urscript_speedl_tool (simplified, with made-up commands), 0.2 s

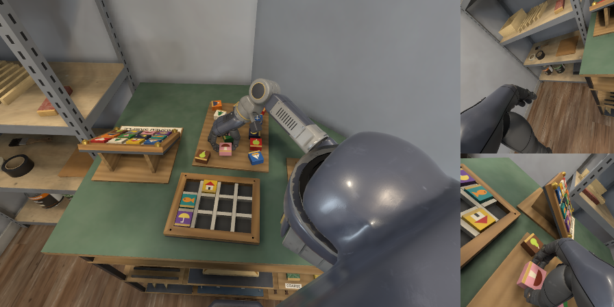R -18 546 503, 0 100 0, -100 0 1, 37, tips 15 19 124, 23 71 126, 6 71 125, -10 40 60, -21 40 54. L -482 387 -59, 0 100 0, 68 0 -73, 96, tips 15 12 123, 21 -106 124, 4 -106 125, -13 -107 122, -28 -104 102. Base. Head -43 49. Camera 591, 0 76 66, 100 0 0

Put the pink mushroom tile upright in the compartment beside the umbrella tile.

right: speedl(in_tool([0.063, 0.071, -0.184, 0.00, 0.00, 0.02]), a=5)
right: rq_move(194)
right: set_thumb([0.000, 0.000, 0.000])
right: set_index([0.000, 0.000, 0.000])
right: set_middle([0.000, 0.000, 0.000])
right: set_ring([0.000, 0.003, -0.006])
right: set_little([-0.003, 0.000, -0.007])
left: speedl(in_tool([0.000, 0.000, 0.000, 0.00, 0.00, 0.00]), a=5)
left: rq_move(0)
left: set_thumb([0.000, 0.000, 0.000])
left: set_index([0.000, 0.000, 0.000])
left: set_middle([0.000, 0.000, 0.000])
left: set_ring([0.000, 0.000, 0.000])
left: set_little([0.000, 0.000, 0.000])
set_base([0.000, 0.000, 0.00])
set_head([0.00, 0.00])
